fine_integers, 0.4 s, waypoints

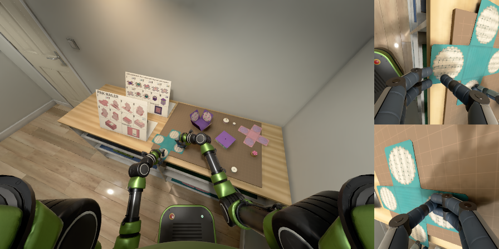R 545 53 22, 18 39 -90, -36 -83 -43, 0, tips 0 -7 145, 12 -1 144, -12 -1 144. L 444 165 29, 37 -16 -92, 84 -37 40, 13, tips 0 15 146, 12 -16 148, -12 -14 147. Base. Head 0 52. Camera 103 0 807, 62 0 -78, 0 -100 0
54462,5323,2167,-26465,5508,-1389,0,0,-708,14462,1152,-113,14381,-1152,-135,14367,44351,16472,2930,23259,15148,3175,1287,0,1499,14565,1152,-1555,14774,-1151,-1441,14690,0,0,0,-16,9018

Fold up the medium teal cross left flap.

54344,5425,1170,-26561,5515,-1264,0,0,305,14026,1152,-324,14344,-1152,-409,14282,44922,16303,5036,22972,14964,3389,0,0,1492,14568,1151,-1061,14599,-1151,-994,14599,-2,-1,-4,-11,9019
